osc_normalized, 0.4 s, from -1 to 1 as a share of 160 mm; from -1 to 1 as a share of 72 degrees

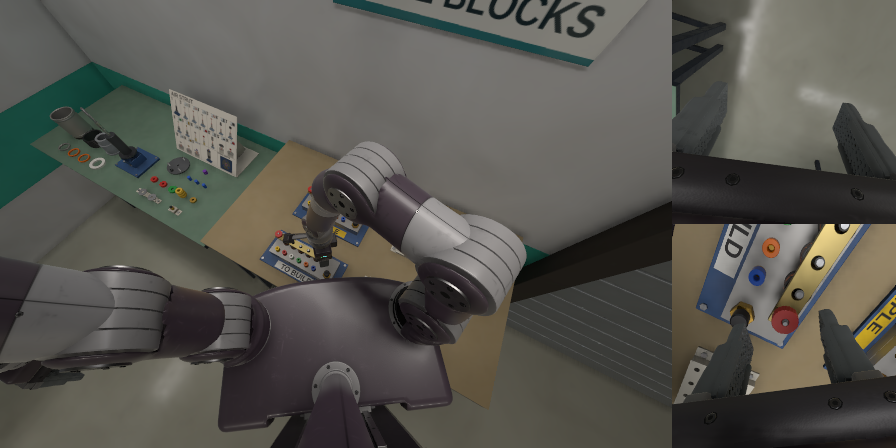R 284 14 118, 0 0 -100, 99 12 0, 60. L 56 485 309, 0 -1 -100, -89 45 -1, 94. Base. Camera 5 -3 857, 46 -5 -89, -9 -100 0

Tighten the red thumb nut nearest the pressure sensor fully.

[-0.128, -0.337, 0.497, 0.001, -0.001, 0.001, -0.27, -0.004, -0.003, 0.001, 0.000, 0.000, 0.000, -1.00, 0.000, 0.000, 0.000]
